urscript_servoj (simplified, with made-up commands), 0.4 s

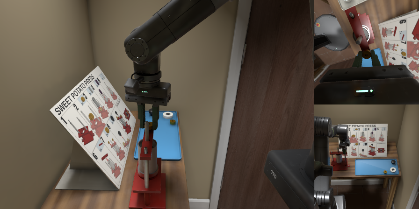R joints 11 36 91 0 53 98, 510 -157 196, 0 0 -100, 95 -32 0, 25. Torso joints 482. Base. Camera 512 359 498, -4 -90 -43, -100 5 0
servoj([0.1976, 0.6363, 1.5866, -0.0009, 0.9194, 1.7042])
rq_move(197)
set_torso([0.482])
set_base([0.000, 0.000, 0.0000])

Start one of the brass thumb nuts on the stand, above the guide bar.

servoj([0.1984, 0.6381, 1.5895, 0.0020, 0.9151, 2.6682])
rq_move(210)
